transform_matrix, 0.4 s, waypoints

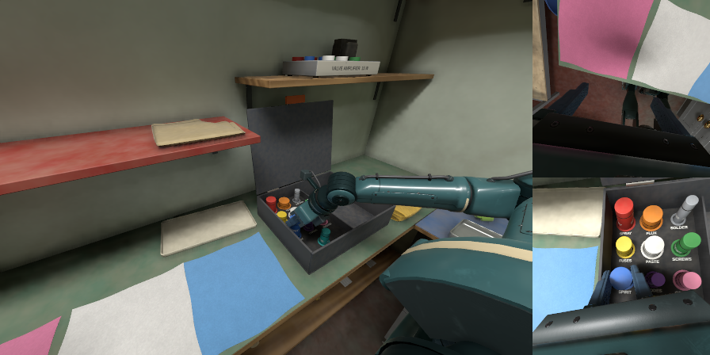R 432 -366 89, 56 10 -82, 17 -99 0, 34. L 330 269 210, 0 0 -100, 0 -100 0, 110. Base. Head -33 30. Camera 105 -49 497, 73 -47 -50, -55 -84 0
right matrix: 0.809 0.172 0.562 0.432 0.142 -0.985 0.098 -0.366 0.571 0.000 -0.821 0.089; gripper: 0.034
left matrix: 1.000 0.002 0.001 0.330 0.002 -1.000 0.000 0.269 0.001 0.000 -1.000 0.210; gripper: 0.110
base: 0.000 0.000 0.000
head: -0.577 0.524

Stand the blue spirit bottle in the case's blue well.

right matrix: 0.809 0.172 0.562 0.431 0.141 -0.985 0.098 -0.367 0.571 0.000 -0.821 0.086; gripper: 0.028
head: -0.577 0.526
